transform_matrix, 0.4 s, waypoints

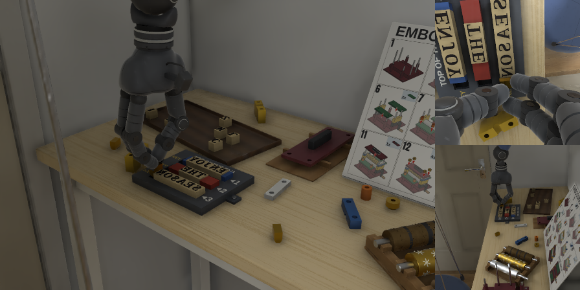R 530 -39 53, -6 6 -100, -84 54 8, 0, tips 0 -9 175, 15 12 179, -15 5 176. Base. Camera -155 -378 423, 86 28 -43, 31 -95 -2
matrix: -0.546 -0.836 -0.056 0.530 -0.838 0.543 0.057 -0.039 -0.017 0.078 -0.997 0.053; gripper: 0.000; thumb: 0.000 -0.009 0.175; index: 0.015 0.012 0.179; middle: -0.015 0.005 0.176
base: 0.000 0.000 0.000

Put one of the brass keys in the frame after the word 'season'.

matrix: -0.547 -0.835 -0.056 0.527 -0.837 0.544 0.057 -0.038 -0.018 0.078 -0.997 0.049; thumb: 0.000 -0.002 0.172; index: 0.015 0.003 0.175; middle: -0.015 0.003 0.175
